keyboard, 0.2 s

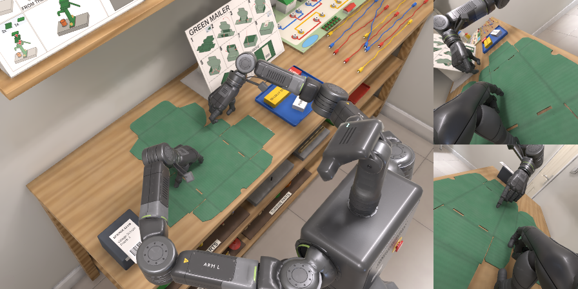R 40 1174 976, -6 100 -5, -73 -8 -68, 28, tips 16 17 107, 16 77 107, 6 44 75, -10 40 66, -21 39 60. L -68 1186 758, 0 100 2, -64 1 -77, 74, tips 16 15 122, 15 -105 123, 6 -44 74, -10 -40 66, -22 -39 59. Base. Camera 2018, 1 81 59, 100 -2 0

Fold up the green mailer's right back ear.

R> d2 f14 s4 L> x15 thumb 0 -2 0 index 0 4 1
